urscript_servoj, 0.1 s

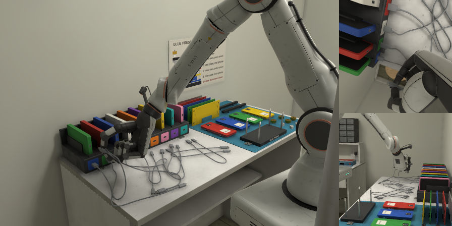R joints -18 25 116 59 45 49, 578 371 119, 18 97 -18, -2 -18 -98, 0, tips 24 52 154, 26 80 156, 9 64 89, -15 61 79, -31 59 72. Torso joints 518. Base. Camera -317 684 572, 79 -51 -34, -55 -84 -2
servoj([-0.3195, 0.4346, 2.0173, 1.0266, 0.7845, 0.8550])
rq_move(255)
set_thumb([0.024, 0.052, 0.154])
set_index([0.026, 0.080, 0.156])
set_middle([0.009, 0.064, 0.089])
set_ring([-0.015, 0.061, 0.079])
set_little([-0.031, 0.059, 0.072])
set_torso([0.518])
set_base([0.000, 0.000, 0.0000])

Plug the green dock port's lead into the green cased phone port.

servoj([-0.3196, 0.4349, 2.0206, 1.0354, 0.7842, 0.8485])
set_thumb([0.026, 0.061, 0.150])
set_index([0.028, 0.072, 0.152])
set_middle([0.009, 0.063, 0.089])
set_little([-0.030, 0.059, 0.072])
set_base([0.000, 0.000, -0.0001])
